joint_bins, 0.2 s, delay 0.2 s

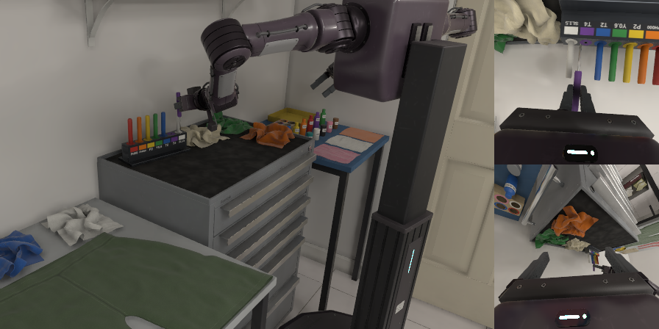R joints 66 94 -86 132 -31 10 64, 404 -189 1158, 35 66 -67, -88 47 0, 110. L joints 61 82 -105 116 27 -31 77, 555 343 1131, 93 0 -36, 0 100 0, 13. Torso joints 933. Base. Camera -652 1168 1545, 67 -64 -39, -67 -74 7

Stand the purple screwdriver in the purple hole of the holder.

128 129 128 129 128 128 128 255 133 116 116 116 145 126 127 0 128 128 128 128
